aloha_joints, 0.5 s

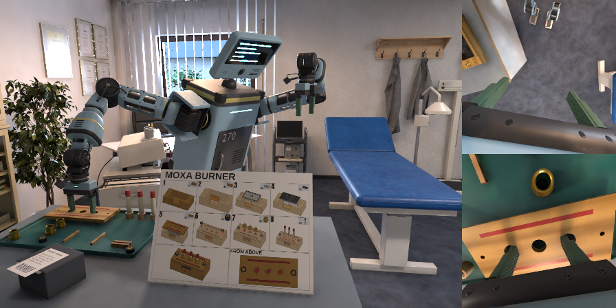R joints 78 144 -122 100 -66 40 0, -122 -667 32, 0 -1 -100, -89 -46 0, 74. L joints 121 18 -69 91 105 -115 80, 428 60 374, 0 0 -100, 0 100 0, 110. Torso joints 477. Base. Camera 1073 -1267 512, -61 77 -21, 79 62 -1
[2.109, 0.309, -1.197, 1.593, 1.838, -2.000, 1.388, 1.00, 1.355, 2.508, -2.132, 1.742, -1.144, 0.693, 0.001, 0.68, 0.477, 0.000, 0.000, 0.000]

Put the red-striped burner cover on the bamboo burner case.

[2.106, 0.310, -1.197, 1.594, 1.837, -2.000, 1.387, 1.00, 1.282, 2.522, -2.059, 1.751, -1.074, 0.728, -0.028, 0.58, 0.477, 0.000, 0.000, 0.000]
